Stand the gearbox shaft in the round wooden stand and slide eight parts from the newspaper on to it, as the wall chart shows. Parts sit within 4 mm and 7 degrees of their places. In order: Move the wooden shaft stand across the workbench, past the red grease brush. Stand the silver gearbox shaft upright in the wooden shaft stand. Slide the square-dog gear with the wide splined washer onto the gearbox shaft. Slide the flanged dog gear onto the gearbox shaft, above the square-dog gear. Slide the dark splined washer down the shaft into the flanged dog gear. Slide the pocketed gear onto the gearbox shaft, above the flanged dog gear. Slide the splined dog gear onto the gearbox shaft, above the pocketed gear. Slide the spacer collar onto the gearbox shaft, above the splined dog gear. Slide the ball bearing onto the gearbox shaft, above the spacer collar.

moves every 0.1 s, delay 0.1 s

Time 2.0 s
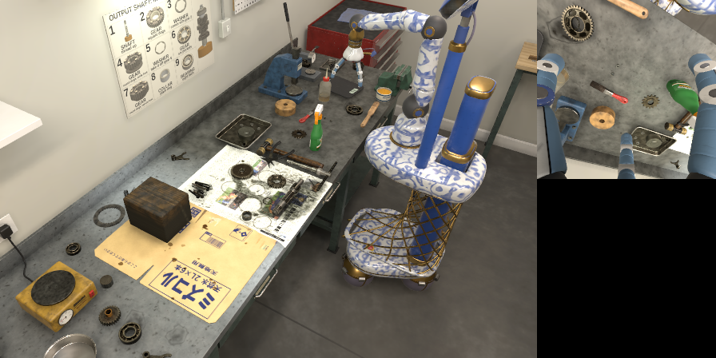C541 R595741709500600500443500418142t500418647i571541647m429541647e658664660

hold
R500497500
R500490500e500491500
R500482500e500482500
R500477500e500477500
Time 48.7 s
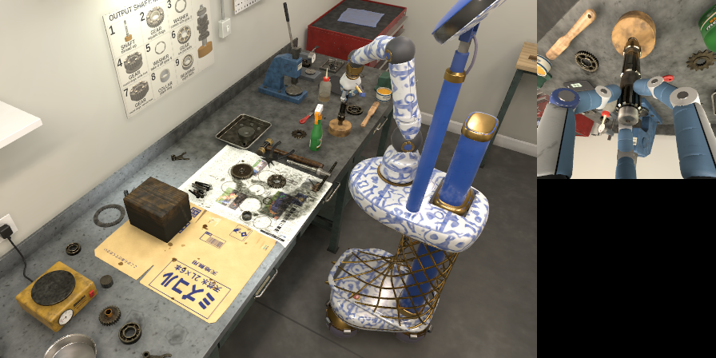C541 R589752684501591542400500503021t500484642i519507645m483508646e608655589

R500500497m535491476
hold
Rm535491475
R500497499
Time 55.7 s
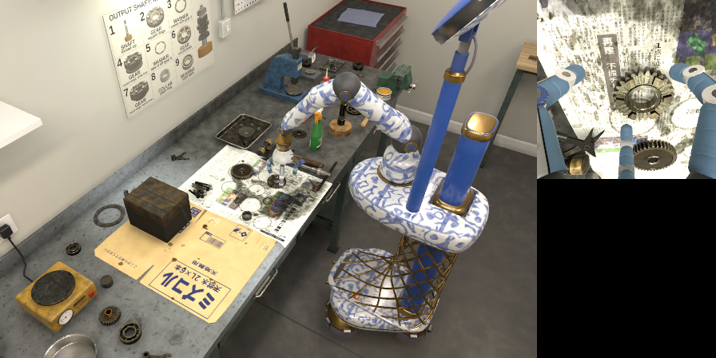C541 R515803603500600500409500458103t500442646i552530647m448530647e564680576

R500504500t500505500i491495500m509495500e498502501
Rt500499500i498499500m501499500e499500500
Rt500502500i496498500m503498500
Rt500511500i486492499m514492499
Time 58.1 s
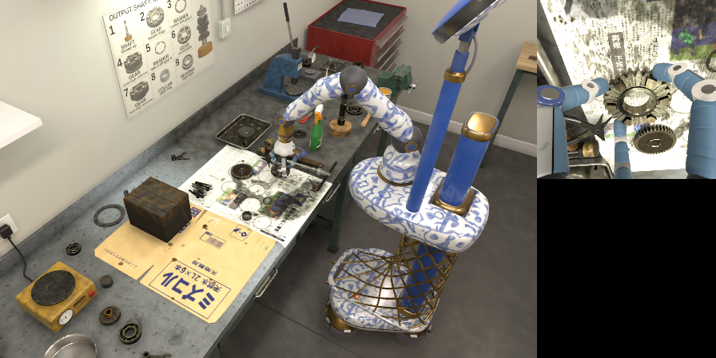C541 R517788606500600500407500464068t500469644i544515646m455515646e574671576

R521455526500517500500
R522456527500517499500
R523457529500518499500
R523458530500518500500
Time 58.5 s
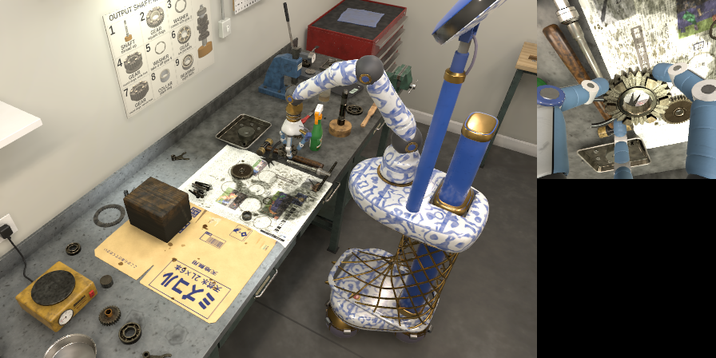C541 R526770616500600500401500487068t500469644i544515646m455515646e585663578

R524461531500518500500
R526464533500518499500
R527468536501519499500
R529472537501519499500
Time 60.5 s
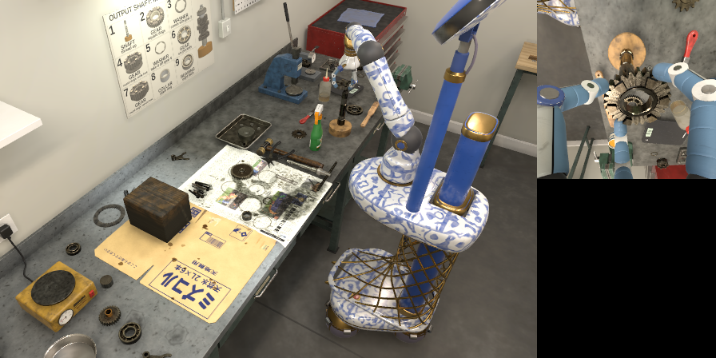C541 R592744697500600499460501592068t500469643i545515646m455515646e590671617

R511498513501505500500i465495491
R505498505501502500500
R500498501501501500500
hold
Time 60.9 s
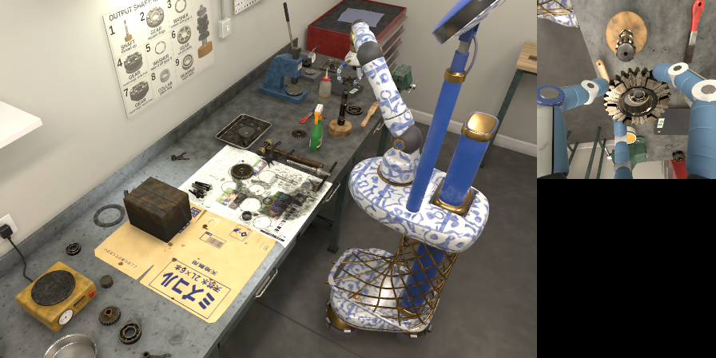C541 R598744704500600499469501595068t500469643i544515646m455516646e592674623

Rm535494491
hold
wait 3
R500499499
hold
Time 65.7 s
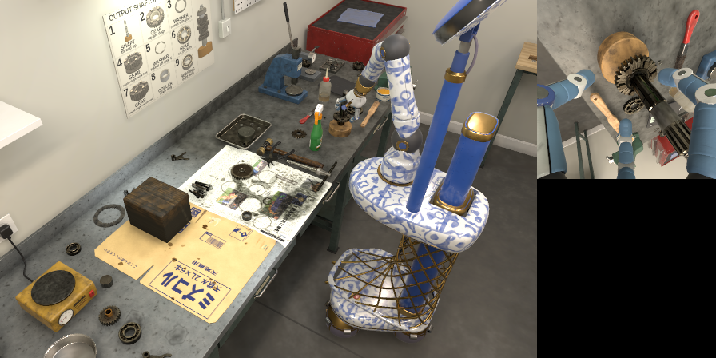C541 R594769680487590541476457587082t500451647i543524646m457524647e606656596

R486454516488515500500
R484456520488515500500
R482463522488515501500
R480471524488515501500
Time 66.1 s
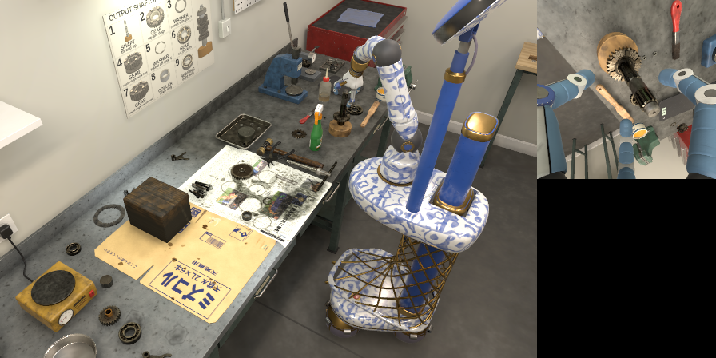C541 R589749686493596527497473596082t500451647i543524647m457524647e593661594

R478481525489515500500
R477489526489516500500
R476500528489516499500
R476509530490515499500
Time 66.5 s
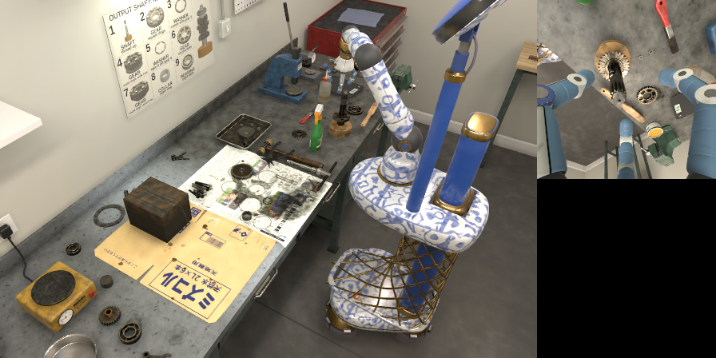C541 R580742696497599512520489597082t500451647i543525647m457524647e582673610

R478513527491512499500
R482513520493509500500
R490509511496506501500
R497504504
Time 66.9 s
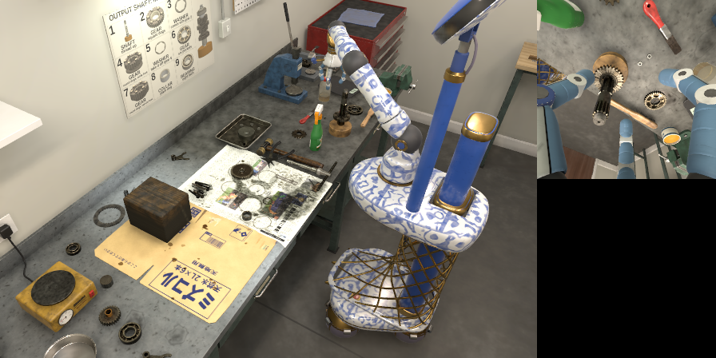C541 R571747706501600500535500594082t500451647i543525647m457524647e579685625

hold
hold
hold
B500499500
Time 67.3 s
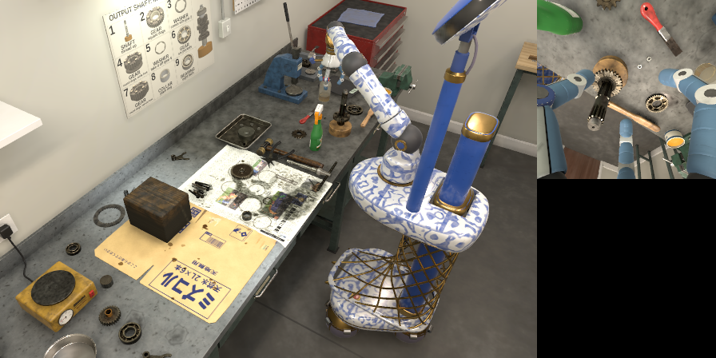C541 R571748706500600500536501593082t500451647i543525647m457524647e579685625

B501495500
B501490500
B502484500
R500500501 B502478500
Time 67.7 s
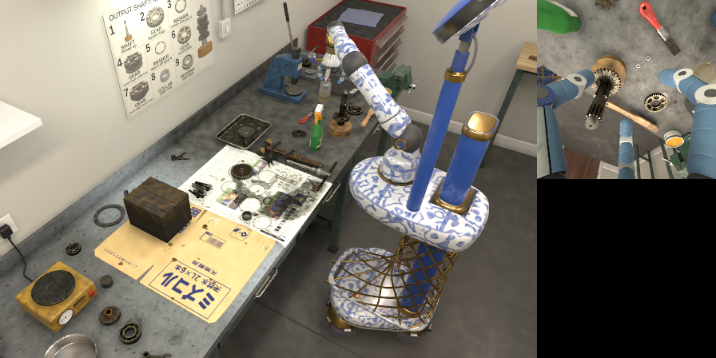C541 R572747708500600500536500593082t500451647i543525647m457524647e580685627

B503473500
B504468500
B504462500
B505457501
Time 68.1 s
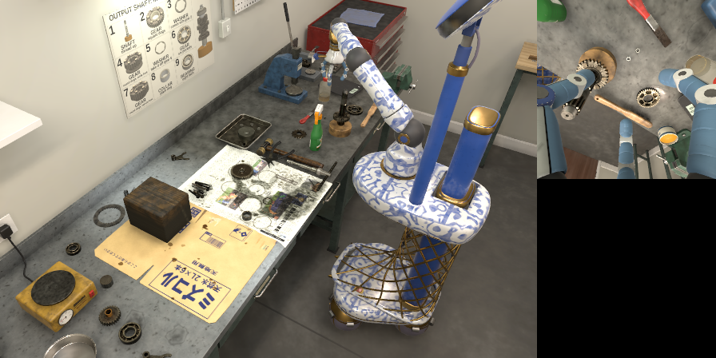C541 R578747719500600500536500593082t500451647i543525647m457524647e587686640

B505453501
B506450500
B506446500
B507443500
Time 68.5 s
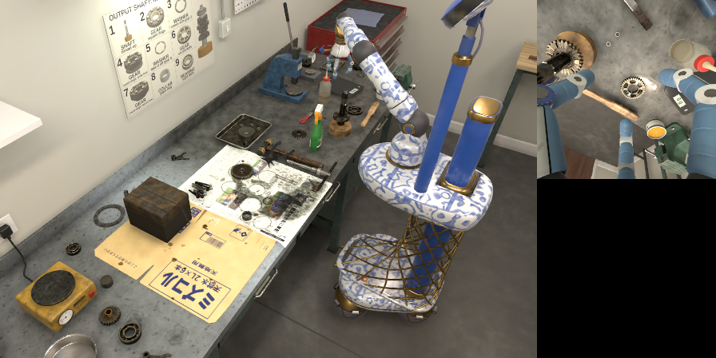C541 R587747737500600500536500593082t500451647i543525647m457524647e597686659

B507440500
B507438500
B507436501
B507434501
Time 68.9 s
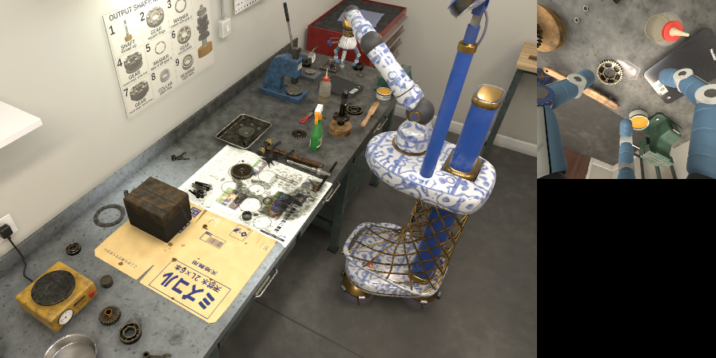C541 R598748757500600500536500593082t500451647i543525647m457524647e606686676

B507434500
B508434500
B508434500
B507435500
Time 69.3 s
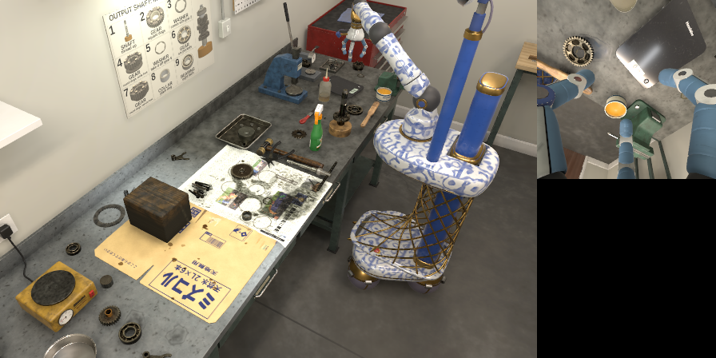C541 R611748781499600500536500593082t500451647i543525647m457524647e619686700

B507436500
B507438500
B507441501
B506444500
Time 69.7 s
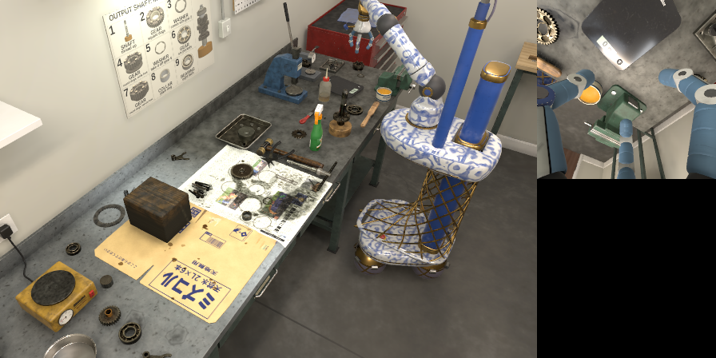C541 R625748808499600500536501593082t500451647i543525647m457524647e635686730

B506447500
B505450500
B505455501
B505459500
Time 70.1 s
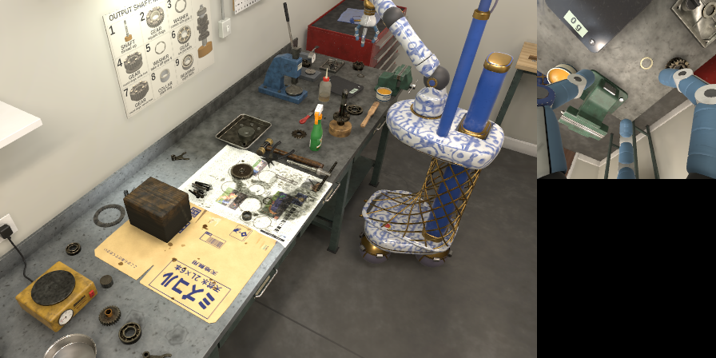C541 R635748828499600500536501593082t500451647i543525647m457524647e645686749

B504464500
B503469500
B503475500
B503480500
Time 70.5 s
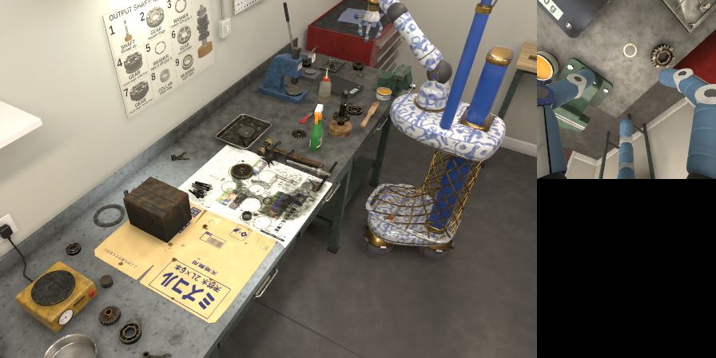C541 R642748840499600500536501593082t500451647i543525647m457524647e650686758

B502486500
B501491500
hold
hold
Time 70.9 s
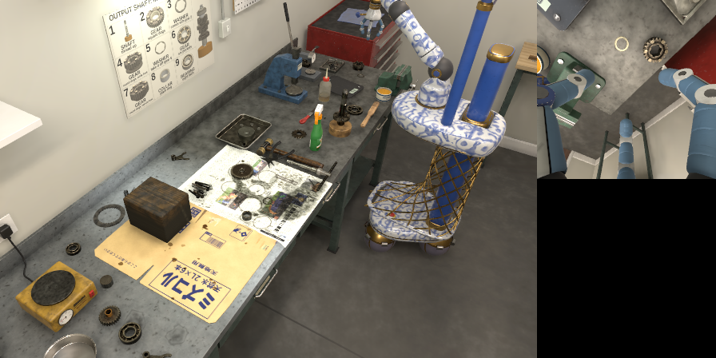C541 R645748845499600500536501593082t500451647i543525647m457524647e653686765

hold
hold
hold
R498510509
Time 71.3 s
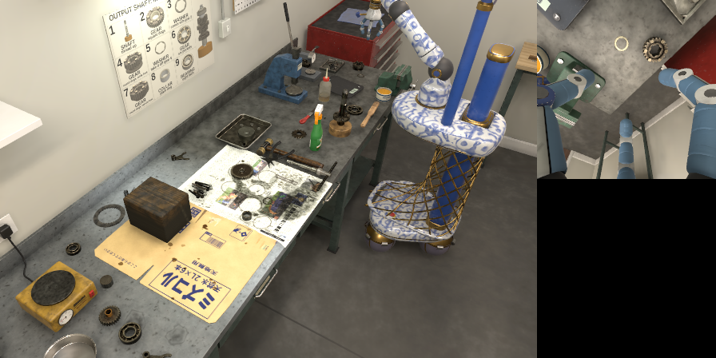C541 R644748845499600500536500593082t500451647i543525647m457524647e653686764

R496522518
R496537522500501500500
R496546521
R496549521500501500500
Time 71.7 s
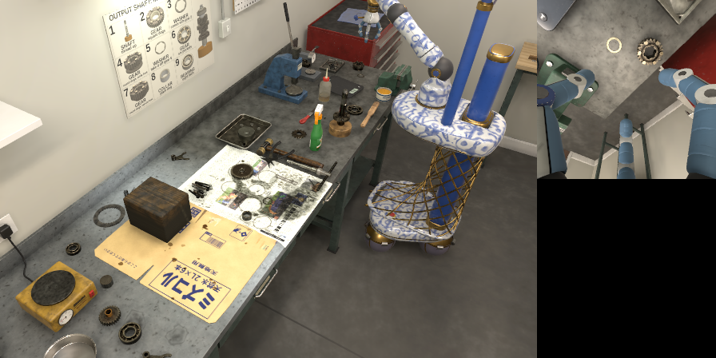C541 R643759852500600499537501593082t500451647i543525647m457524647e653695773

R495550521500501500500
R495551521
R496549520501501501500
R497541518
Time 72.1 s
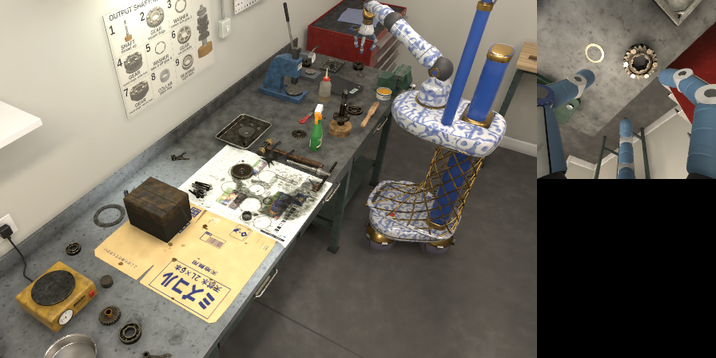C541 R641780861500600499537501593082t500451647i543525647m457524647e655711783

R498531513501501501500
R498517507
hold
hold
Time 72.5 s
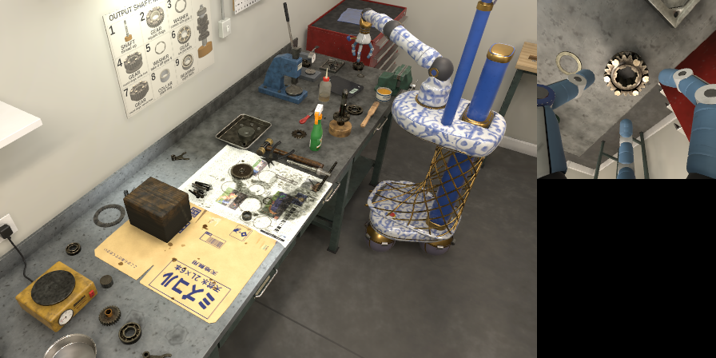C541 R641791865500600499538501592082t500451647i543525647m457524647e657718787

hold
hold
R499512500
R498525499t500503500i497499500m503499500
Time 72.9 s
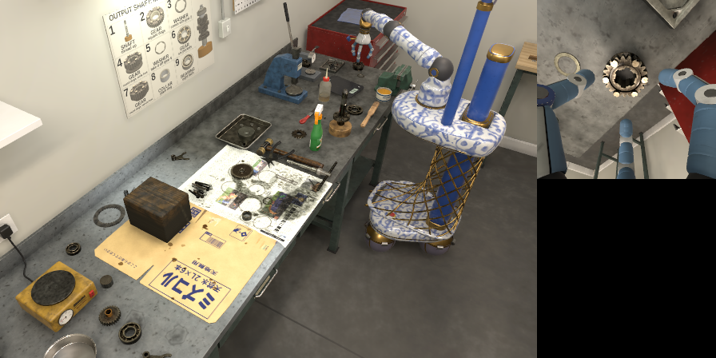C541 R640791865499600500538501592082t500451647i543525647m457524647e657719787

R498529500t500505500i496498500m505498500e496517501
R499525500t500505500i496498500
R500514500t500502500
Rt500508499i489494498m510494498
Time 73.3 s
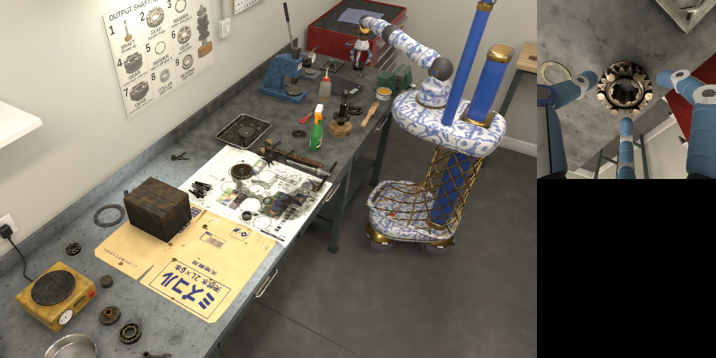C541 R640802865500600499538501592074t500456647i539523647m461523647e656724787

Rt500502500i498499500m502499500
Rt500507499i492496499m508496499
R501500500t500513497i486492496m515491496
Rt500521494i476486491m524485491
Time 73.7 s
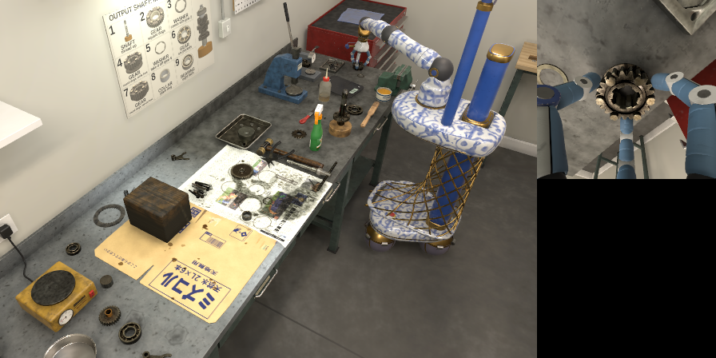C541 R640803865499600500538501592064t500459646i534520646m466520646e656724787

Rt500521493i476486490m524485490
hold
Rt500520494
hold
Ri477486491
hold
R500497500
R500484499
R499470497500499500500
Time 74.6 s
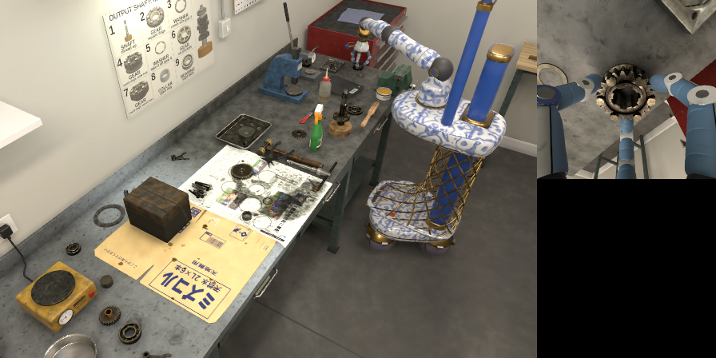C541 R640803865500600500538501592060t500461646i532519646m468519646e656724787

R496461487500497500500
R492460475499494500500
R488467461499491501500
R486476452498489502500e476459459
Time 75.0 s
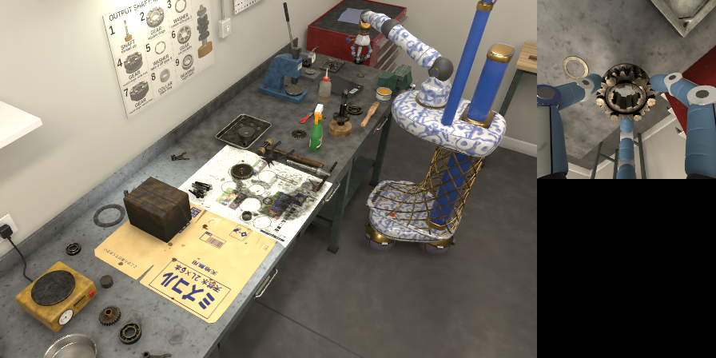C541 R638787858499600499533501594060t500461646i532519646m468519646e650707777

R484481447497488501500e479464457
R484481447498487501500
R484481447498487501500
R485481447497488501500
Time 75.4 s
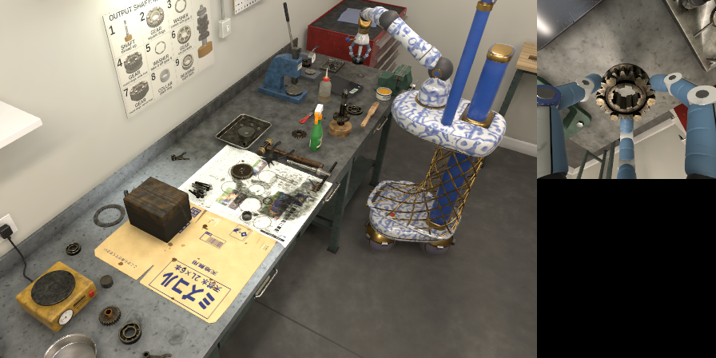C541 R632780840497600497518503598060t500461646i532519646m468519646e644695764

R484482447497488501500
R485482447497487501500
R485482447497487501500e504475462
R485481447497487501500
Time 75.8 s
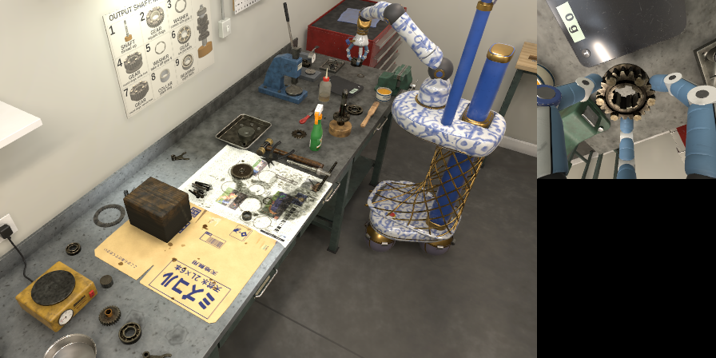C541 R625772815496600493498507600060t500461646i532519646m468519646e645679743

R484481447498488501500
R485481448498488502500
R485482448497487502500
R485482448497487501500e516483471
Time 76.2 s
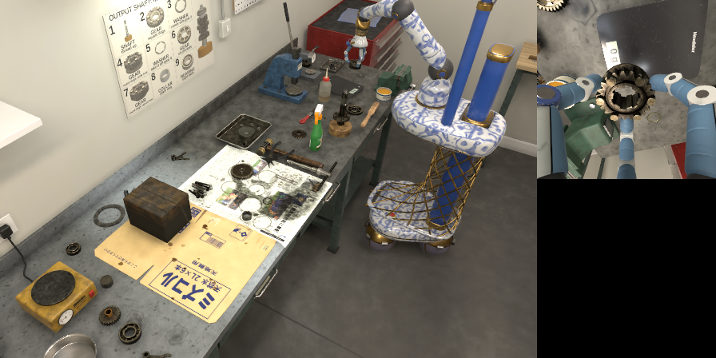C541 R618765793495599490480509598060t500461646i532519646m468519646e651669729

R485481447497488501500
R485481447497488501500
R485481448498488502500
R485482449498488502500
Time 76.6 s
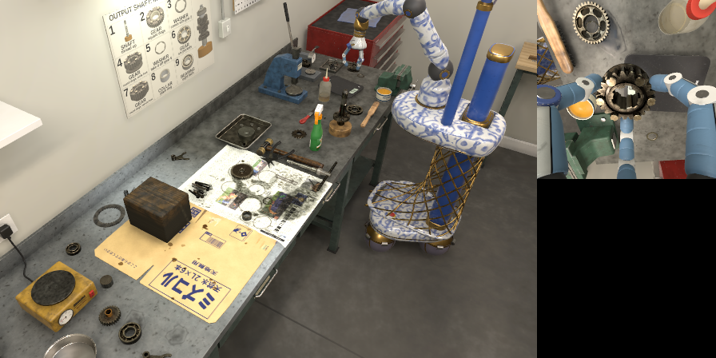C541 R612759774495599486465511593060t500461646i532519646m468519646e657664720

R485482448497487501500
R485481448497487501500e516493485
R485481449497488502500
R485482448498488502500
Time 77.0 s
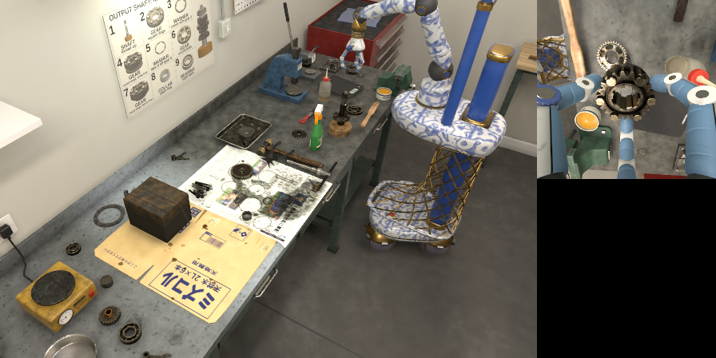C541 R605752752496598483448513584060t500461646i532519646m468519646e665660713

R485485448498488502500
R485487447497488502500
R485490447497488502500
R486492449497488503500
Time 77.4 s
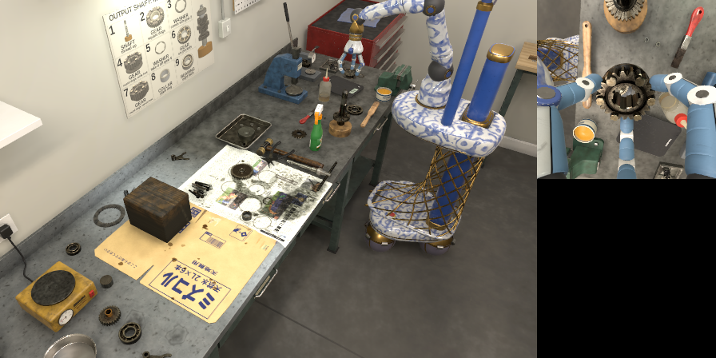C541 R598745727496598479432513572060t500461646i532519646m468519646e671658708

R488495457498490503500
R491497468498493502500e498502490
R495498483499496501500
R498499494
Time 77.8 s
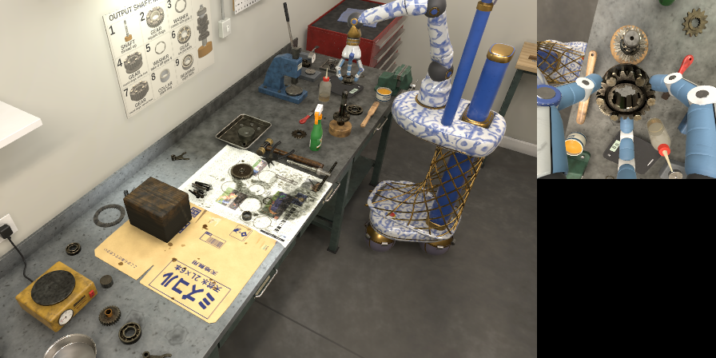C541 R593744711496597476423512562060t500461646i532519646m468519646e670659704

hold
hold
hold
R496496486
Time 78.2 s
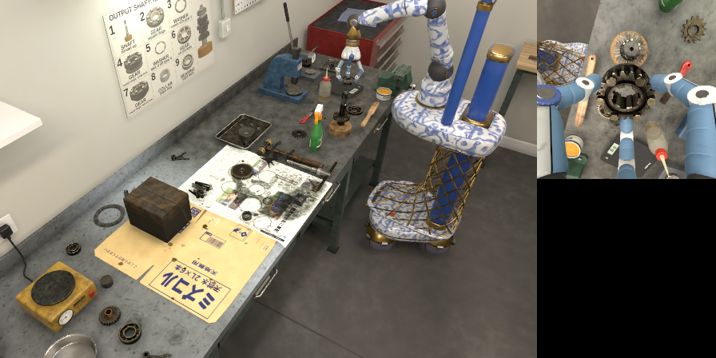C541 R593744710496597476422512562060t500461646i532519646m468519646e670659704

R493494474
R492495471
R494498477
R496505489i478485491
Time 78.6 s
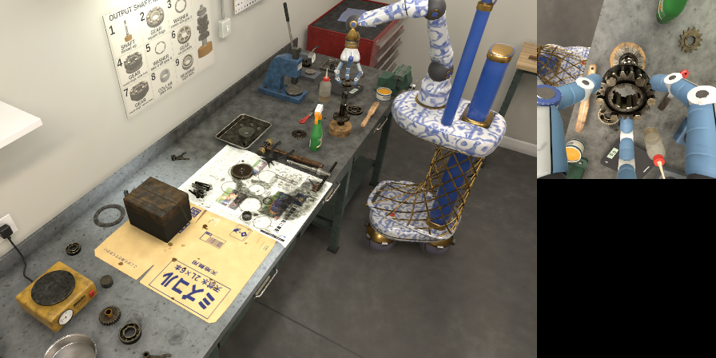C541 R590743701496597477422512562060t500461646i532519646m468519646e669660701

R499513498
R500514500
R500512498500500500500
R500509496506500499500
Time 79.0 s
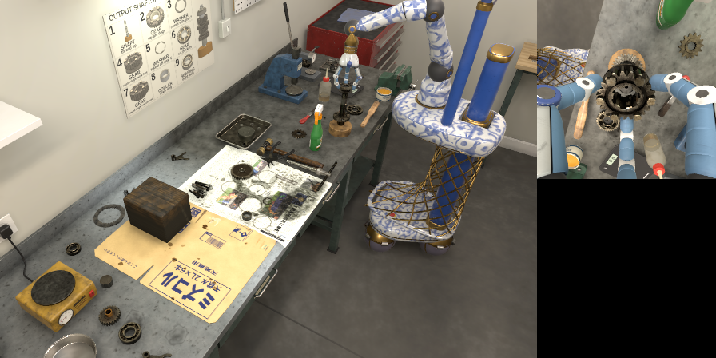C541 R589748699496597476423512562060t500461646i532519646m468519646e667660700

R500507496513500498500
R500507495516500498500
R500509496515500498500
R500513498508500499500e496507485
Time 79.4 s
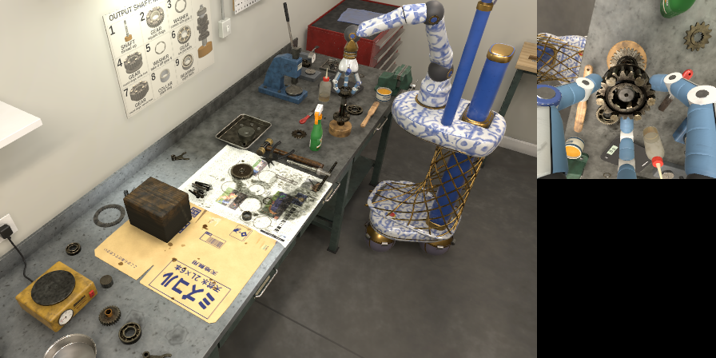C541 R589752698499600491423505563060t500461646i532519646m468519646e666662695

R500515501500500500500e496504494
R501515504496500501500
R501514504495500501500
R501512502
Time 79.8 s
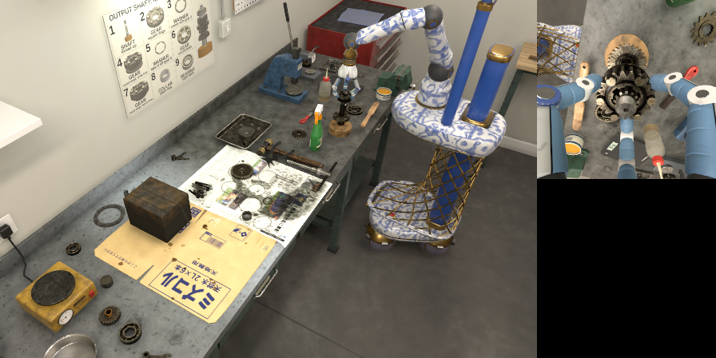C541 R589758698499600495423502563060t500461646i533519646m468519646e664664692

R501511500
R500508499501500500500
R500505499503500500500
R500501499
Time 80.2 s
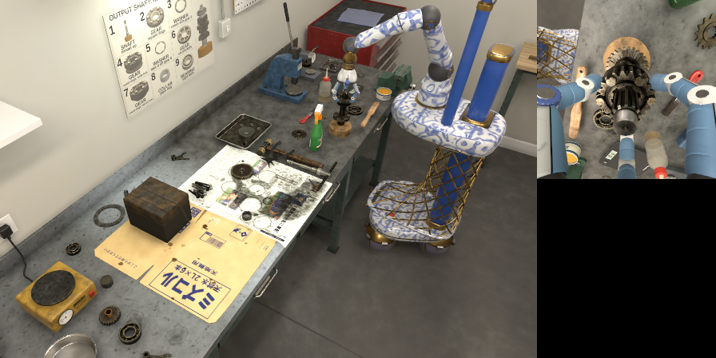C541 R589763698499600493423503563060t500461646i533519646m468519646e662665692

hold
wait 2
Ri477486491m523484490
hold
R501499501
